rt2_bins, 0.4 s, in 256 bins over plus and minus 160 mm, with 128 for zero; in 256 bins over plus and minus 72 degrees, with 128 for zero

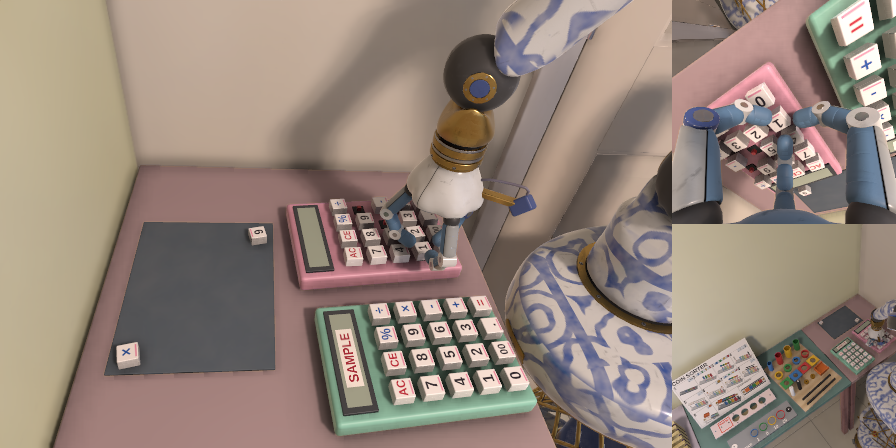R 337 -64 47, -1 0 -100, 85 52 -1, 27, tips 0 -22 133, 17 9 132, -19 13 133. Base. Camera 561 385 505, -16 -73 -67, -99 11 11

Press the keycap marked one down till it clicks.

0 129 123 128 128 128 128 237 128 133 128 125 126 128 133 125 128 128 128 128
